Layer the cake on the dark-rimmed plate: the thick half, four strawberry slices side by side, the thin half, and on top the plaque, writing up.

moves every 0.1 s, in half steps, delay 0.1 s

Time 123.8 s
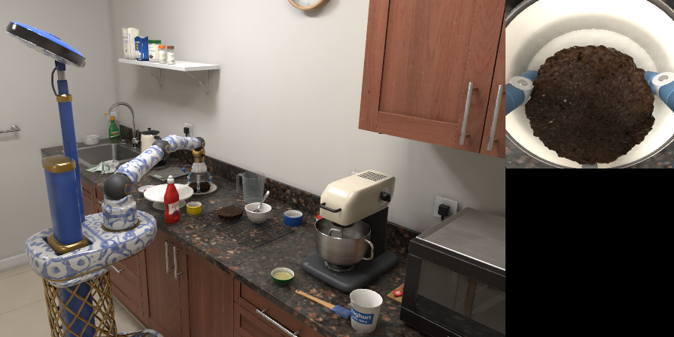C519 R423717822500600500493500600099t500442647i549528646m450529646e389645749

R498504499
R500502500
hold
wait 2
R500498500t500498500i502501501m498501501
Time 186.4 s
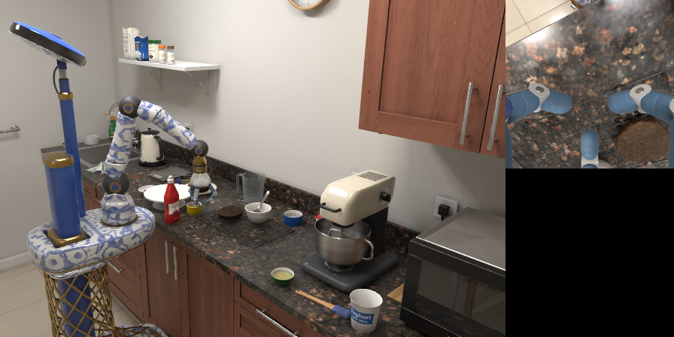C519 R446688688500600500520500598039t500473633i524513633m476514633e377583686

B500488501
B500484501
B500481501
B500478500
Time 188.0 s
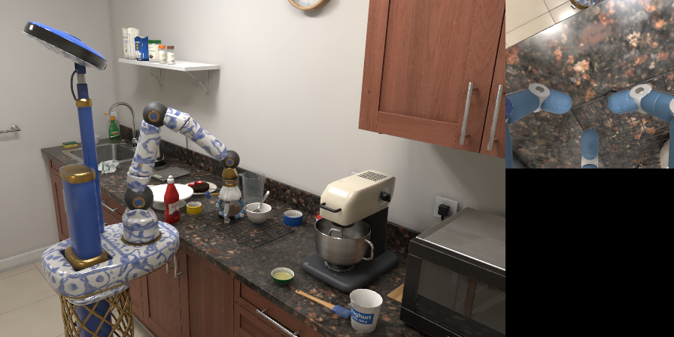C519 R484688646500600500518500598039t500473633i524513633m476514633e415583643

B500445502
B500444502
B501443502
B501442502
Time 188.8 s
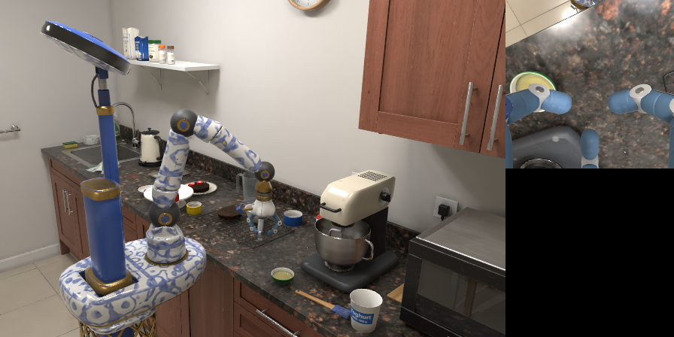C519 R518688610500600500517500599039t500473633i524513633m476514633e449583606

B501441502
B500441502
B500442502
B501443502
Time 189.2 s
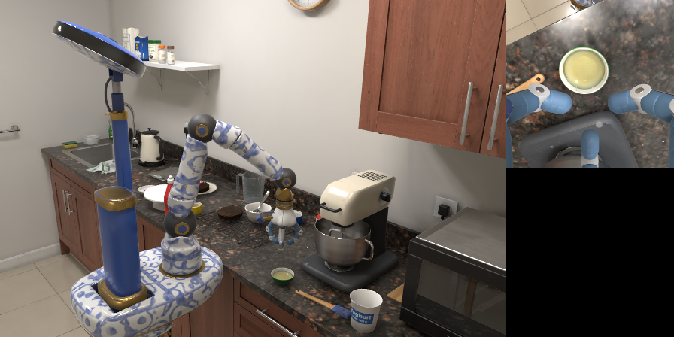C519 R535688592500600500516500599039t500473633i524513633m476514633e466583588

B501444502
B500445502
B500447502
B501449502
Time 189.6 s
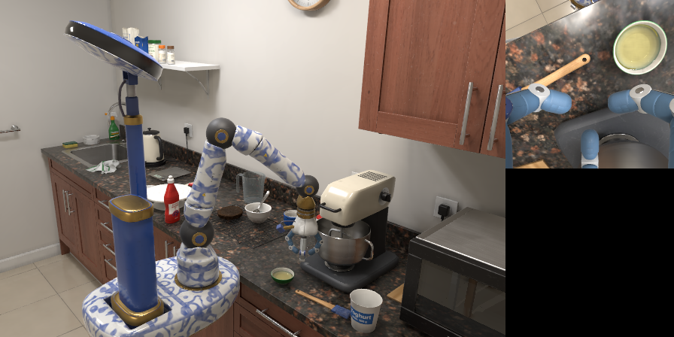C519 R551688575500600500516500599039t500473633i524513633m476514633e482583570

B501450501
B500452501
B500455502
B501457502
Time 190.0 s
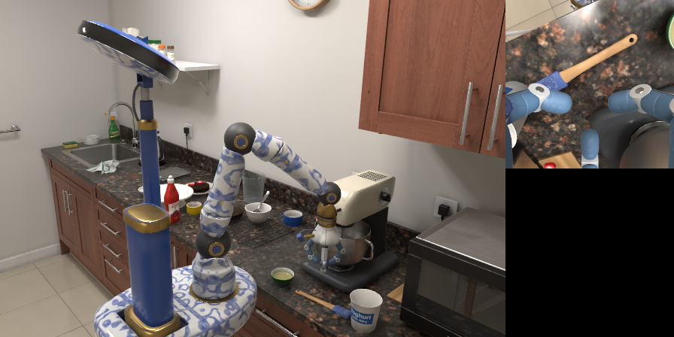C519 R566688560500600500515500599039t500473633i524513633m476514633e497583555

B501459501
B500462501
B500465501
B500468501
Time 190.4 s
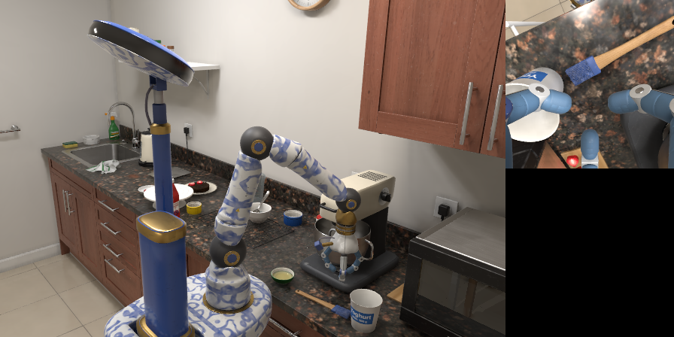C519 R577688548500600500515500599039t500473633i524513633m476514633e508583543

B500471501
B500474501
B501477501
B501480501
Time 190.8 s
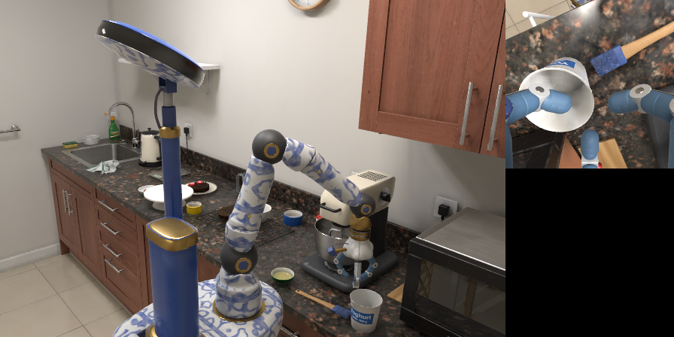C519 R585688540500600500515500599039t500473633i524513633m476514633e516583535

B500484501
B500488500
B500491500
B500495500
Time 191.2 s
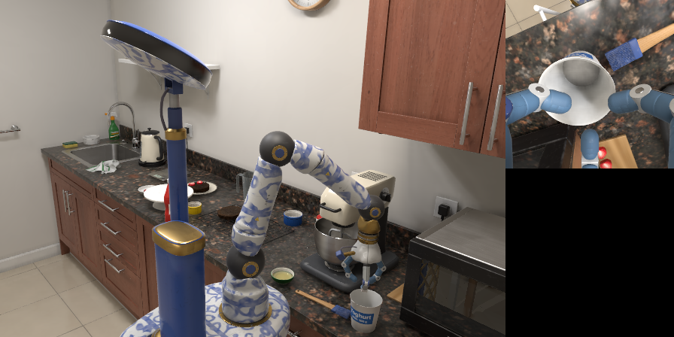C519 R589688536500600500515500599039t500473633i524513633m476514633e520583531

hold
hold
hold
hold
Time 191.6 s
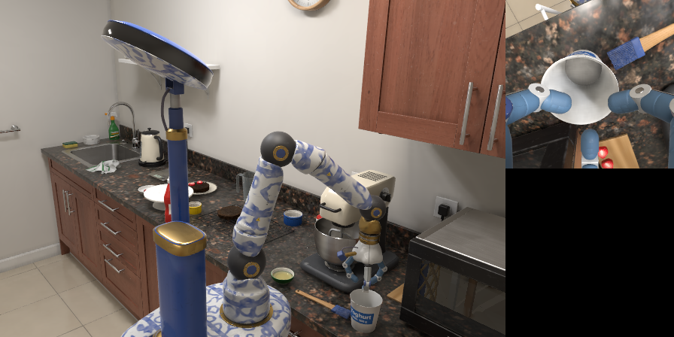C519 R590688536500600500515500599039t500473633i524513633m476514633e520583530

Rt500501500m501500500
Rt500508504i497499505m502498505
Rt500527508i493499516m505496516
Rt500544505i493500520m505496520
Rt500549494i489498515m509494515
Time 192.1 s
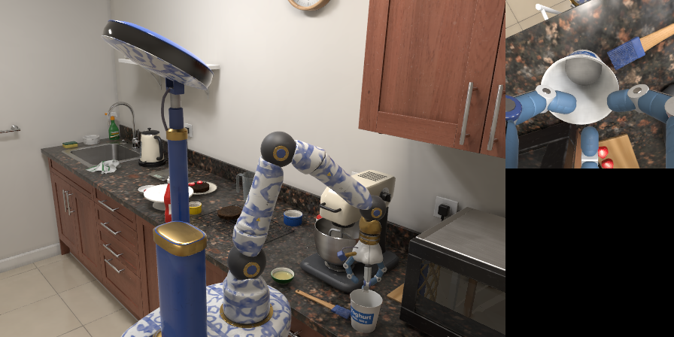C519 R590688536500600500515500599026t500489640i522514644m477513644e521583530

Ri492498507m507496507
hold
Rt500504498i495498500m504497500
Rt500504497i498499500m502499500
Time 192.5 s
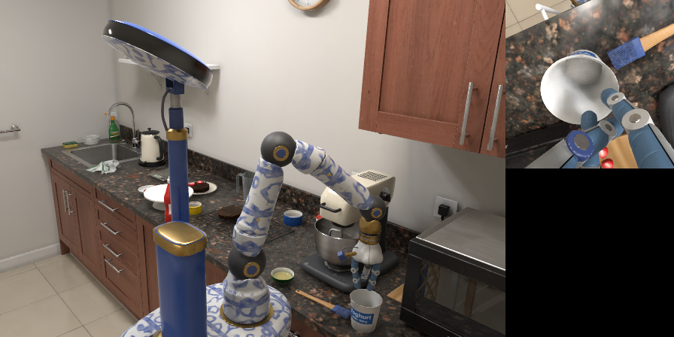C519 R590688536500600500515500599029t500530633i514513655m483509655e521583530

R501500502
R510500509500498500500
R522500518500494500500
R541498534500490500500
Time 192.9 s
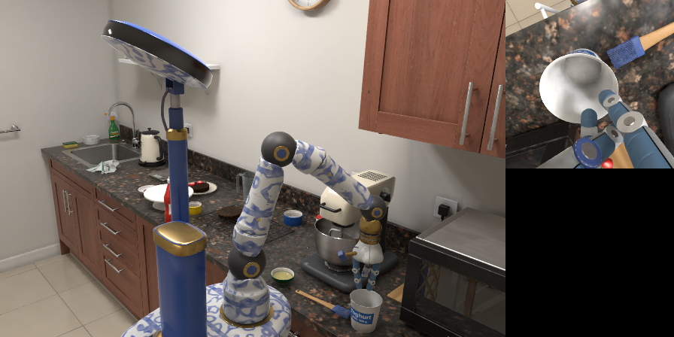C519 R591688537500600500513500599029t500533630i513512655m485508656e523583531

R557500549500486500500
R572506561500482500500
R579512567500480500500
R579520567501482498500
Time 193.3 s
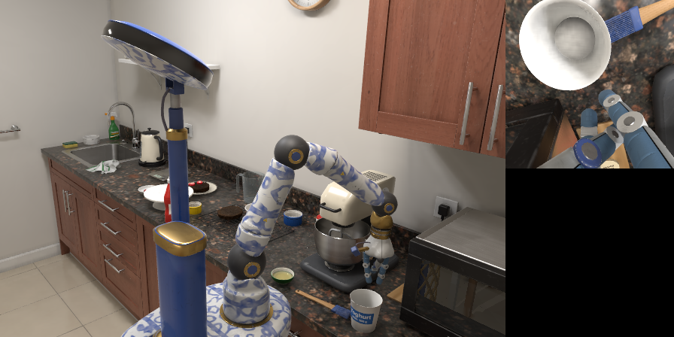C519 R604689549499600499502501600029t500534630i513512655m485508655e536589537

R576528564502486499500
R572538561502488499500
R571544561501488498500
R571546561501490498500
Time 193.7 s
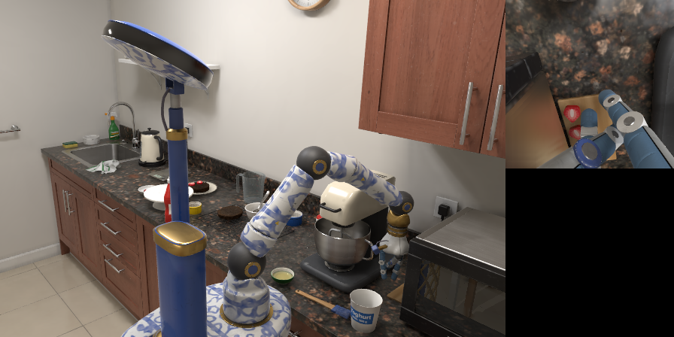C519 R620696563499600500491500600029t500534630i513512655m485508655e552600545

R569546558501490496500
R568546556501490496500
R562544552501490498500
R549540542502492499500
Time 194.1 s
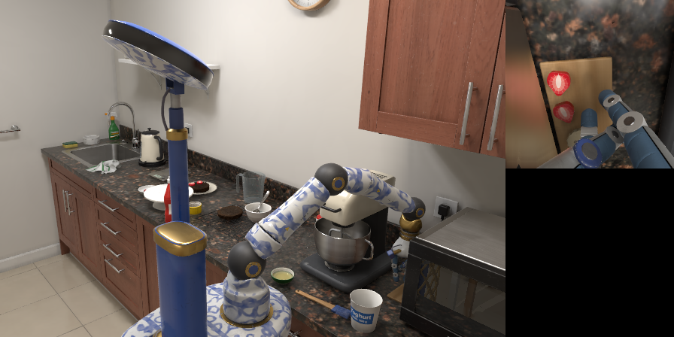C519 R635706576499600499483501599029t500534630i513512655m485508655e565617552

R534534528502494499500
R521528514
R511524507
R503520503501500498500
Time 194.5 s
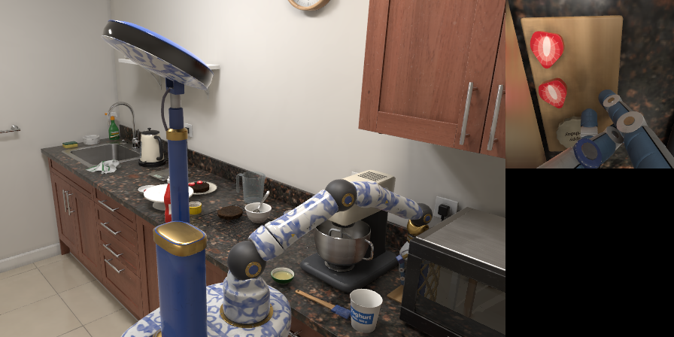C519 R641713581499600500480500598029t500534630i513512655m485508655e569625554

R500516500
R500510500
R498508499
R491508502
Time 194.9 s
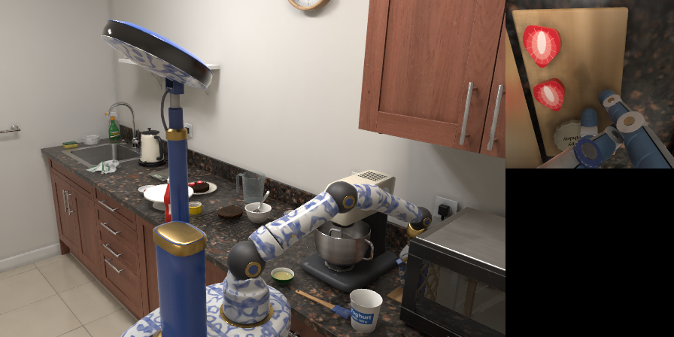C519 R642715582500600500480500598029t500534630i513512655m485508655e569626554

R484508506m499501500
R476508510
R472508511
R472508513i501501500m503504500
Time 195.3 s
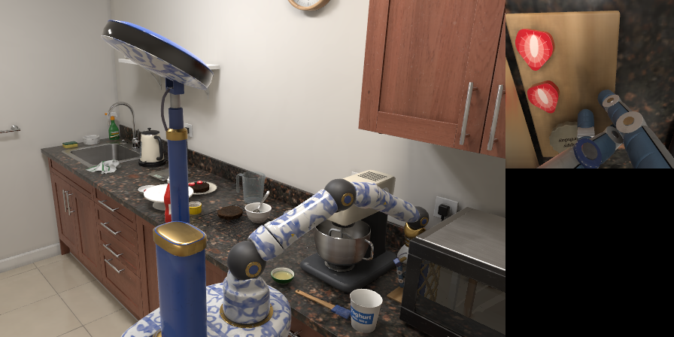C519 R639715583501600501480500598029t500534630i512511655m482505655e567622555

R472508513m503505500
R476508512m504505500
R479508509m504506500
Rm504507500
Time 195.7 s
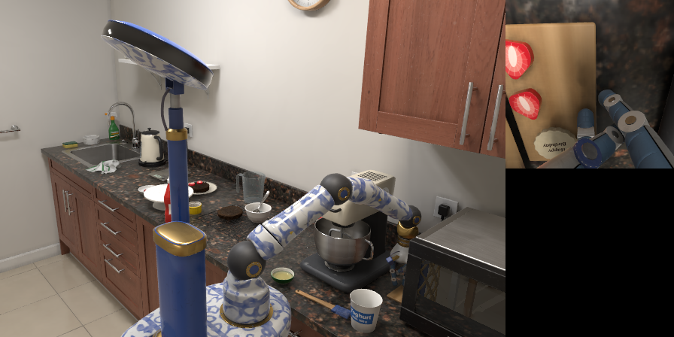C519 R634715585501600501480500598030t500534630i513512655m483504655e565619556

R493504502m504507500
R497492503m503507500
R498480499499502502500m503505500
R501470490500510500500m499500501
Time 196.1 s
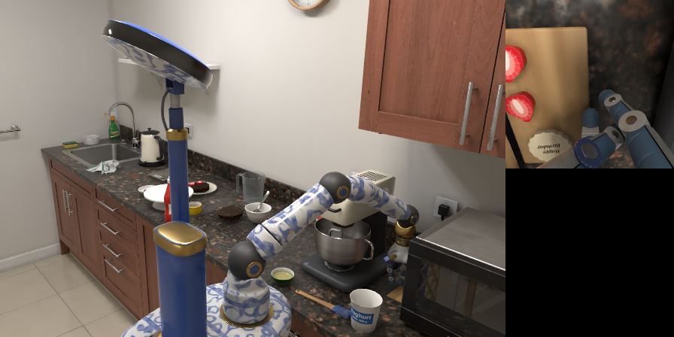C519 R633714586500600500480500598029t500534630i513512655m488511655e564618556

R505470481500520500500m497497501
R507476475499528502500m498496500
R508482471499534502500m499497500
R509484467498536499500
